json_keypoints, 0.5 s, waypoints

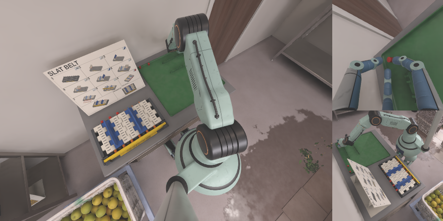R 622 -405 842, 31 -76 -58, -22 53 -82, 27, tips 0 -21 147, 18 11 147, -18 11 146. Base. Head -34 68. Camera 22 178 1481, 32 -21 -92, -55 -83 0
{"arm": {"points": [585.3, -314.1, 911.4, 627.4, -417.3, 861.1, 616.9, -392.4, 823.0], "thumb": [0.0, -21.1, 146.5], "index": [18.5, 10.7, 146.8], "middle": [-18.5, 11.1, 146.4]}, "base": [0.0, 0.0, 0.000], "head": [-0.588, 1.181]}

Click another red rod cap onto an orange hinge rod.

{"arm": {"points": [586.4, -316.8, 907.2, 629.0, -420.1, 857.7, 618.8, -395.6, 819.6], "thumb": [0.0, -20.9, 146.8], "index": [18.4, 10.7, 146.9], "middle": [-19.0, 10.4, 147.0]}, "base": [-0.1, 0.0, 0.000], "head": [-0.586, 1.180]}
